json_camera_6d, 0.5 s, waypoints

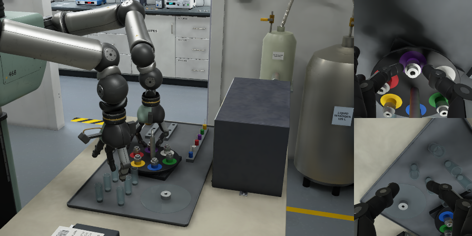R -161 142 1088, -1 92 39, -55 -33 77, 40, tips 0 -30 145, 23 101 131, 0 28 147, -23 101 131. L -88 86 1377, -2 91 41, 100 1 2, 27, tips 0 23 145, 23 -82 144, 0 -22 146, -23 -81 143. Base. Camera 670, 0 -92 -38
{"right": {"position": [-0.161, 0.142, 1.088], "rotation": [-0.836, 0.208, -0.508, -0.549, -0.329, 0.769], "gripper": 0.040, "thumb": [0.000, -0.030, 0.145], "index": [0.023, 0.101, 0.131], "middle": [0.000, 0.028, 0.147], "ring": [-0.023, 0.101, 0.131]}, "left": {"position": [-0.088, 0.086, 1.377], "rotation": [-0.012, -0.410, 0.912, 1.000, 0.012, 0.018], "gripper": 0.027, "thumb": [0.000, 0.023, 0.145], "index": [0.023, -0.082, 0.144], "middle": [0.000, -0.022, 0.146], "ring": [-0.023, -0.081, 0.143]}, "base": [0.000, 0.000, 0.000]}

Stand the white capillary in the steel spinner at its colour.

{"right": {"position": [-0.161, 0.141, 1.089], "rotation": [-0.836, 0.208, -0.508, -0.549, -0.328, 0.769], "gripper": 0.040, "thumb": [0.000, -0.030, 0.145], "index": [0.023, 0.102, 0.129], "middle": [0.000, 0.027, 0.147], "ring": [-0.023, 0.102, 0.129]}, "left": {"position": [-0.058, 0.028, 1.386], "rotation": [0.102, -0.401, 0.911, 0.995, 0.053, -0.088], "gripper": 0.033, "thumb": [0.000, 0.027, 0.145], "index": [0.023, -0.101, 0.130], "middle": [0.000, -0.024, 0.146], "ring": [-0.023, -0.102, 0.130]}, "base": [0.000, 0.000, 0.000]}
